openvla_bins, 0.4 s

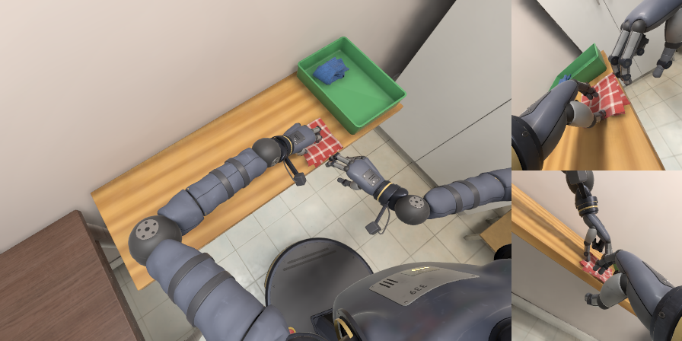R 241 4 772, -35 -10 93, -55 -78 -29, 50, tips 15 14 125, 23 79 125, 6 79 125, -10 40 66, -21 39 60. L 156 -69 804, 23 17 96, -75 66 6, 37, tips 20 -40 124, 21 -91 125, 4 -93 125, -10 -40 66, -21 -39 59. Base. Camera 751, -1 -34 -94

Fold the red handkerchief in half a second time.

128 128 128 128 128 128 132 128 128 128 128 128 128 128 128 128 128 128 128 128 128 128 127 127 115 130 126 118 107 128 128 128 128 128 128 128 128 128 128 128 128 128 128 128 128 128 128
